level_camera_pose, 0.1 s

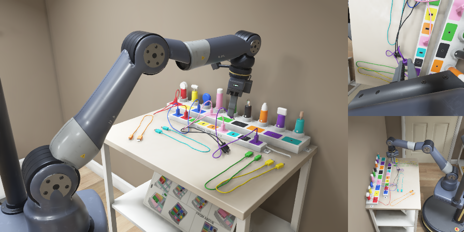R 187 351 913, -13 99 4, 30 0 95, 11. Base. Camera 481, 0 37 93, 100 0 0
R547588478487599504530500595011 B500500500

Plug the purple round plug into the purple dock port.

R549587476481598509544500590000
